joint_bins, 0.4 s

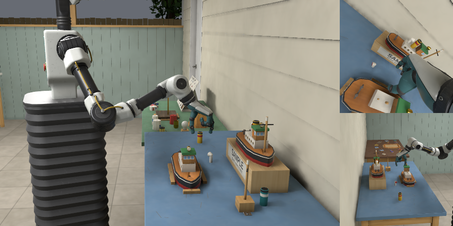R joints 12 41 105 28 -80 24, 488 -442 169, 0 0 -100, 96 -27 0, 38, tips 15 10 125, 15 83 126, 6 44 74, -10 40 66, -22 39 59. Torso joints 448. Base. Camera -97 -1679 577, 33 91 -24, 94 -34 1

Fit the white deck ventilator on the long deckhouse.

148 83 108 58 109 158 95 128 129 128 128 128 128 128 128 128 128 128 128 128 128 129 128 128 128 128
